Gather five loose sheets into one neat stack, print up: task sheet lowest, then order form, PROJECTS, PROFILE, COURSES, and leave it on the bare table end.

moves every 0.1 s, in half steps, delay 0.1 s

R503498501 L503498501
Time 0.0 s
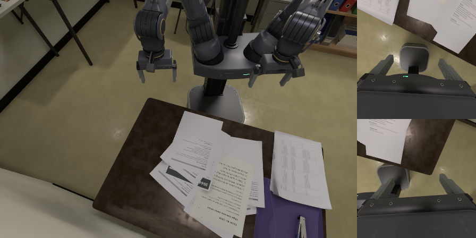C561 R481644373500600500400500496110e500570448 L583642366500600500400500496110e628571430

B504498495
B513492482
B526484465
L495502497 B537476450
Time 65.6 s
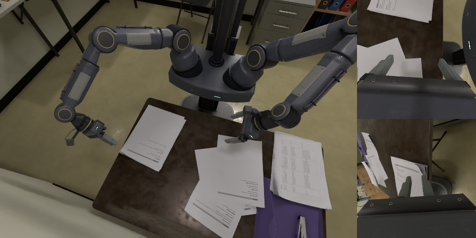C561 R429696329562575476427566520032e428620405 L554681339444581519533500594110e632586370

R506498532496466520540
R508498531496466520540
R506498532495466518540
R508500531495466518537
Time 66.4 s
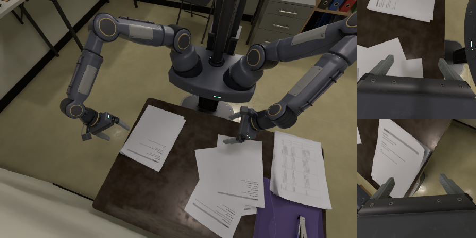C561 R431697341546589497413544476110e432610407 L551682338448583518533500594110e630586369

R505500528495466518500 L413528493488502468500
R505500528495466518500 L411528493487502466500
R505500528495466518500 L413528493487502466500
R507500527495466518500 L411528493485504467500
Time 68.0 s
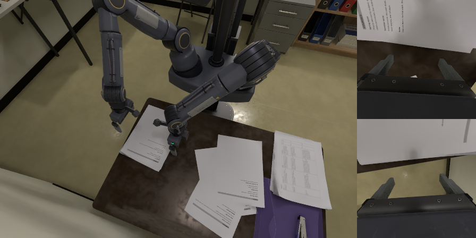C561 R435705361493600503461500408110e443590415 L501708333508600496539500592110e556600353

R504510501
hold
R503498501
R504500501 L501502502
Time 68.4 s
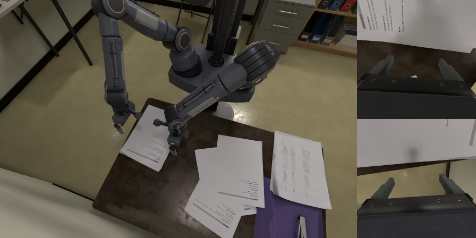C561 R436708361492600503461500408110e443592413 L501708333507600497539500592110e556600353

R513512496 L497512505500498500500
R524522490498498501500 L492522509
R523524493 L492522507
R514518498 L496518506
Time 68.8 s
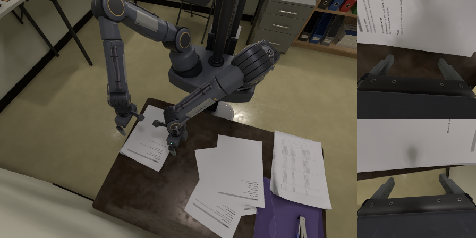C561 R439711359492600503462500407110e443593410 L500711334508600497538500593110e554602353

R508510499 L497510503
R508506498 L497506503500500500500
R508502498 L493502504
R510500497 L490500508
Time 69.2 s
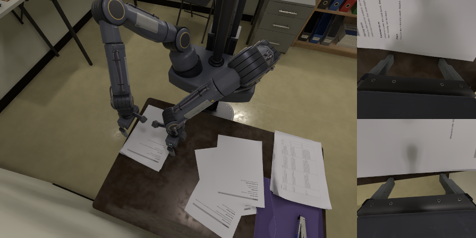C561 R440713359492600503462500407110e443595408 L499713335508600497538500593110e552604353

R511500496 L486500509500500500500
R513500496 L488500508
L491500505
R510500499 L495500504
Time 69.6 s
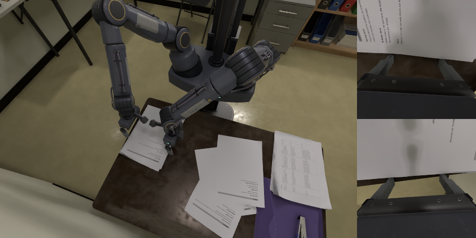C561 R441713358491600503463500407110e443595407 L496713336508600497538500593110e550605353

R508498499 L501498502
R503494501 L506494500
R495476504 L515476495
R488456508 L521456493
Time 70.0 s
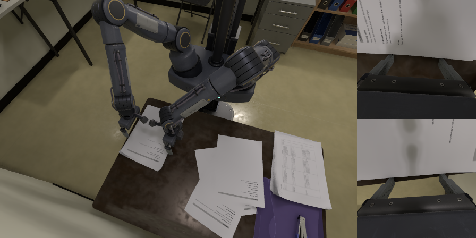C561 R441713358492600503463500407110e443595407 L496713336508600497538500593110e550605354

R477436512 L529436491
R469424514 L534426487
R465416516 L537418486
R464412518 L539414485
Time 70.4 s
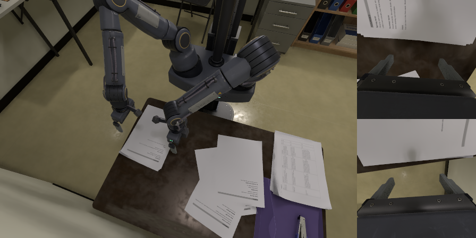C561 R435697361492600502462499407110e445587419 L503697333508600497538500593110e561595355

R464416518 L540416487
R467422515 L538424488
R473438513 L530436490
R480452509 L524452490
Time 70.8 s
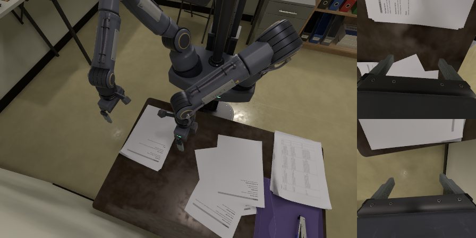C561 R428681364492600502462499407110e449582428 L510681330508600497538500593110e570587358

R491474505 L513476496
L506490498
hold
hold
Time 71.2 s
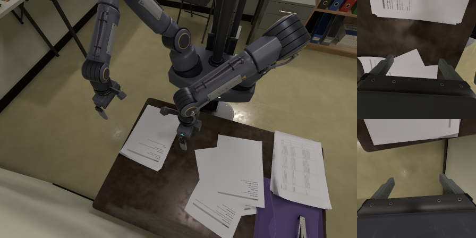C561 R426678364492600503462499407110e449581429 L512678329508600497538500593110e572586359

hold
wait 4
R512506479500516500500 L495506523500484500500
R520512458497532499500 L485514545500468500500
R524516446495538497500e486522456 L478518556500460500500
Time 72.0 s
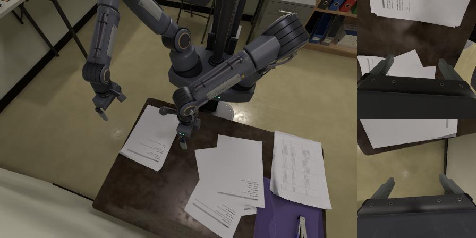C561 R427679362493600503455499411110e449581427 L511679332508600498531500595110e572586359

R523516448495538497500e489522459 L480516555500460500500
R524516450496540499500e494522456 L480516555500460500500
R525516448496540499500 L480516555500462500500
R524514446496538499500 L480516555500462500500
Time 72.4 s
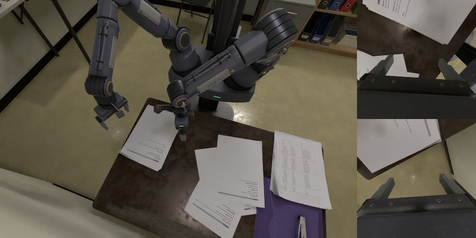C561 R432683351494600502432498427110e447586418 L506683343509600500502500600110e566585364

R523514448495538497500 L480514555500460500500
R523514448493538498500 L480516555500460500500
R523516448493538498500 L479516553501462502500
R522516446496540499500 L480516555501462502500
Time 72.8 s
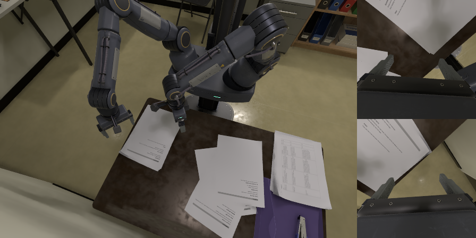C561 R436686339496600499414496449110e448590409 L501687355509600502474500597110e560584368

R523514448496538499500 L481514552500462500500
R523514448496538499500 L480516555500460500500
R523516448495538497500 L478516554500460500500
R523516448495538497500 L478516556500460500500
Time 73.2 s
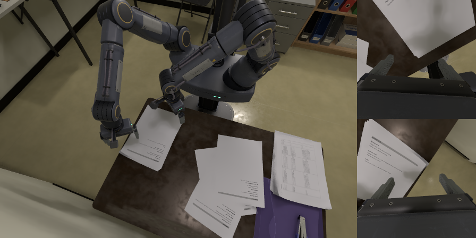C561 R441690328497600498403496475110e450594400 L496690366508600505448500585110e554584374

R523516448495538497500 L479516553500462500500
R523514448494538500500 L481516552501462502500
R522516446494540500500 L480516555501460502500
R522516446496540499500 L480516555500460500500
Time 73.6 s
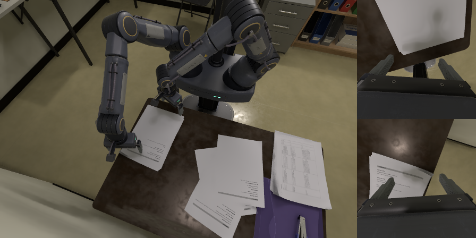C561 R445694317497600495400497503110e454599391 L492694376506600507426500567110e548585380

R521520449495538497500 L479520553500462500500
R524530450495538497500 L477530552500462500500
R522540457496536499500 L479540545500464500500
R517546475496522499500 L487548525500476500500
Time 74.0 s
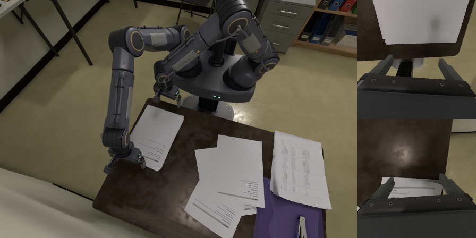C561 R450701305497600493406499533110e460608380 L486700388504600508409501541110e540587389

R511550494 L494552508
R503532503 L497534499
R503510503500500500500
hold
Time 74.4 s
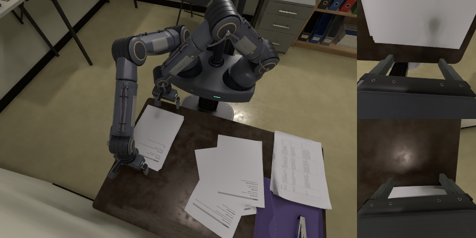C561 R451708304497600492407500537110e460611377 L485708389504600508407501537110e535591389

hold
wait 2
R504510505 L500510494501500502500
R504522511 L498522488499500503500
R504526511 L498524488
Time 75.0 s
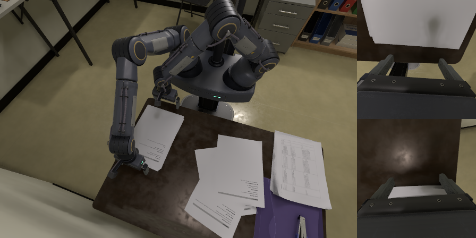C561 R451708305497600492407500537110e460611377 L485708389503600508407500537110e535592388

R503520510 L498518494
R504510507 L499512496
R504504507 L501508496
R505500509 L499502492
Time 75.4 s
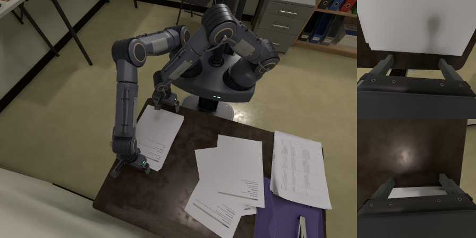C561 R452713306497600492407500537110e460612377 L484713386503600508407500537110e533595387

R506498513 L499500490
R509500514 L496500489
R508498512 L496500489
R506498511 L497498490
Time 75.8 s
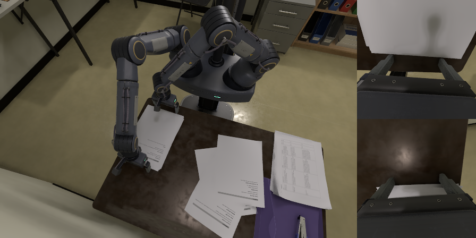C561 R453713309497600492407500537110e460610378 L483713384503600508407500537110e532596386

R504498507
R503498501 L503498503
R501492496 L507492508
R494468489 L515472514
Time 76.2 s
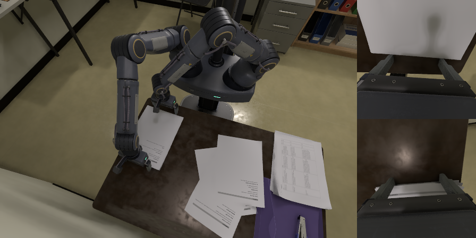C561 R453713309497600492407500537110e460610379 L483713384503600508407500537110e533596385

R489442485 L527454512
R476414491 L558450498
R467400502 L589460481
R459394511e485464537 L606470470
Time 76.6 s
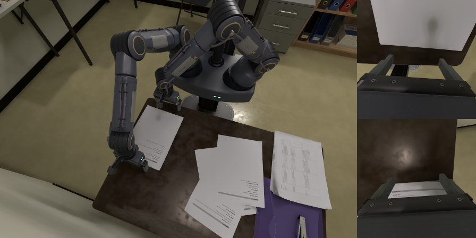C561 R450703307497600492407500537110e460607380 L489706385503600508407500537110e539589387

R459398516e484468535 L609476466
R463414514e490476527 L610478464
R476436510e495484518 L610478464
R489466506 L608480465
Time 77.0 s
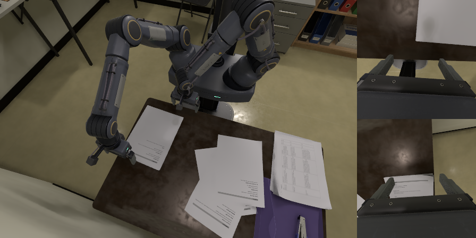C561 R441682309497600492407500537110e457599388 L511700378502600508407499537110e555579383

L603480468
L590482473
L567486478
L536492488
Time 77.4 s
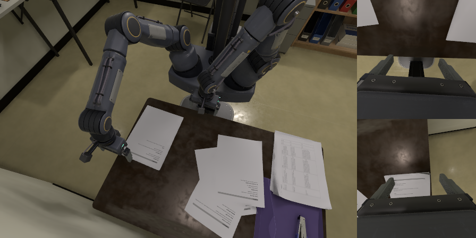C561 R440678310497600492407500537110e457598389 L532696371502600508407499537110e572573380

L514498498
hold
hold
hold
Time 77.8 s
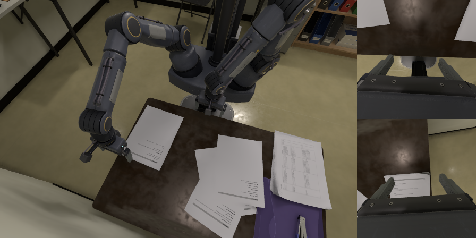C561 R440678310497600492407500537110e457599389 L537696370503600508407500537110e576572380

hold
hold
hold
hold
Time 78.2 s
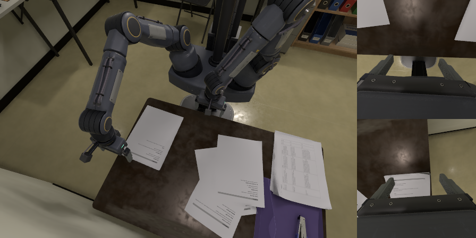C561 R440678310497600492407500537110e457599389 L537696370503600508407500537110e576572380

hold
hold
hold
hold
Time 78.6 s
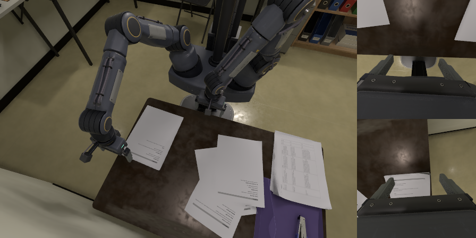C561 R440678310497600492407500537110e457598389 L537696370503600508407500537110e576572380

done
